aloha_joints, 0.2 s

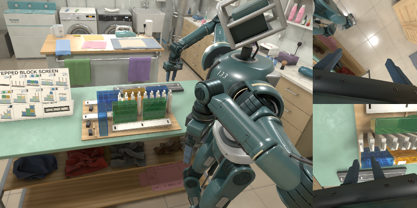R joints 29 118 -48 136 -91 63 -85, 256 -434 258, 5 -12 -99, 91 41 0, 29. L joints 123 89 -95 144 -66 105 -156, 238 302 373, 0 -1 -100, 57 82 -1, 110. Torso joints 483. Base. Camera 405 817 855, -5 -85 -53, -100 1 7
[2.153, 1.550, -1.654, 2.514, -1.144, 1.841, -2.720, 1.00, 0.513, 2.060, -0.833, 2.370, -1.585, 1.102, -1.477, 0.27, 0.483, 0.000, 0.000, 0.000]

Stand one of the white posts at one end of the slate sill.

[2.153, 1.550, -1.654, 2.514, -1.145, 1.841, -2.720, 1.00, 0.453, 2.011, -0.914, 2.367, -1.729, 1.043, -1.277, 0.27, 0.483, 0.000, 0.000, 0.000]
